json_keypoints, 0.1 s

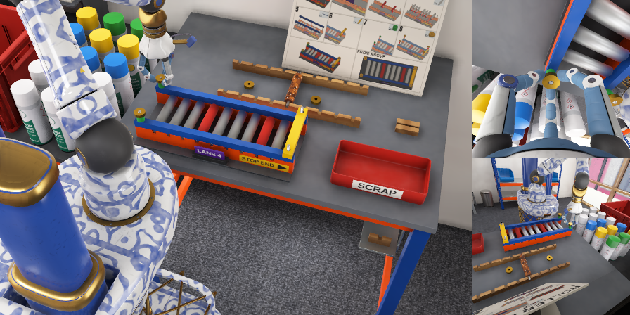R 468 101 98, -1 0 -100, -100 8 1, 24, tips 0 -20 146, 17 10 145, -18 10 146. Base. Camera -529 -519 1077, 61 25 -75, 37 -93 -1
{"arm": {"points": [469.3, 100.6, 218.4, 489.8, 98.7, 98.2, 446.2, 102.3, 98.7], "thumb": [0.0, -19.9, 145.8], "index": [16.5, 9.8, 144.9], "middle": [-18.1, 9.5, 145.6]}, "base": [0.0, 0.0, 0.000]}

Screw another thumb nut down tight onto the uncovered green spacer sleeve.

{"arm": {"points": [468.7, 101.6, 218.3, 480.7, 96.5, 98.1, 454.3, 107.3, 98.4], "thumb": [0.0, -12.2, 142.8], "index": [6.7, 8.1, 140.9], "middle": [-9.1, 1.9, 140.6]}}
